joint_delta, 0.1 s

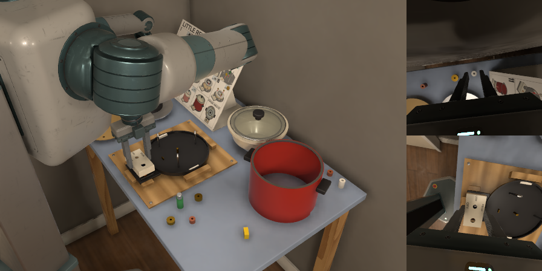R joints 75 -3 -126 110 -119 65 -126, 335 69 68, 0 0 -100, 95 -33 0, 55. L joints 55 27 -54 43 48 -77 82, 747 415 63, 4 13 -99, 95 -33 0, 33. Torso joints 883. Base. Camera -306 -674 961, 62 46 -64, 58 -81 -2

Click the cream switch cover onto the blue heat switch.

R493500495492494496498490 B500500500
